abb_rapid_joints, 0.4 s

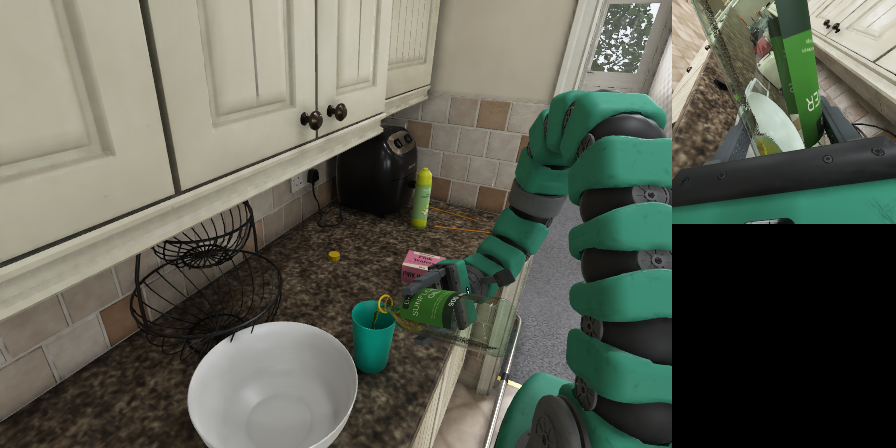R joints 67 13 0 33 43 33 -57, 301 -80 215, 34 94 4, 41 -19 89, 74. Torso joints 404. Camera 176 408 624, 44 -77 -46, -86 -50 2
MoveAbsJ [66.8,13.5,0.2,32.7,43.4,32.9,-57.0], vmax, fine, tool0;
g_MoveTo 73.5;
Set_torso [403.6];

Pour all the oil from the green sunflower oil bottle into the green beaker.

MoveAbsJ [64.8,13.5,0.3,31.2,44.5,34.9,-37.7], vmax, fine, tool0;
g_MoveTo 55.3;
